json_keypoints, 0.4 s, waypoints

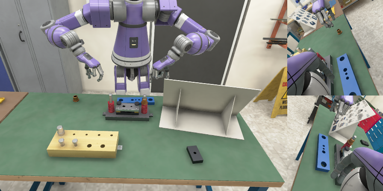R 279 -240 143, 0 0 -100, 50 86 0, 46, tips 15 16 125, 24 77 125, 6 77 125, -10 40 66. L 340 100 143, 0 0 -100, -9 100 0, 52, tips 15 -1 125, 15 -92 126, 7 -44 75, -10 -41 66. Base. Camera 1221 -140 632, -82 15 -55, 16 99 3
{"right": {"points": [278.6, -240.1, 262.6, 262.1, -268.8, 142.7, 295.3, -211.7, 142.6], "thumb": [14.6, 16.3, 124.7], "index": [23.7, 77.5, 125.2], "middle": [6.1, 77.1, 125.4], "ring": [-10.0, 40.4, 66.1]}, "left": {"points": [340.1, 99.6, 263.1, 336.7, 135.5, 143.1, 343.1, 64.1, 143.0], "thumb": [14.7, -1.2, 124.8], "index": [15.0, -92.3, 125.6], "middle": [6.5, -43.6, 74.6], "ring": [-9.9, -40.6, 65.9]}, "base": [0.0, 0.0, 0.000]}

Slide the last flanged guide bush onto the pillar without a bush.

{"right": {"points": [276.3, -339.9, 214.9, 251.4, -362.2, 95.0, 301.2, -318.1, 94.9], "thumb": [14.7, 16.0, 124.7], "index": [23.8, 77.5, 125.6], "middle": [6.1, 77.4, 125.3], "ring": [-10.0, 40.6, 65.5]}, "left": {"points": [399.7, 99.3, 262.6, 396.3, 135.4, 142.7, 402.8, 63.9, 142.5], "thumb": [14.8, -1.1, 124.8], "index": [14.8, -92.3, 125.7], "middle": [6.6, -43.7, 74.7], "ring": [-9.9, -40.6, 65.6]}, "base": [-0.2, -0.3, 0.000]}
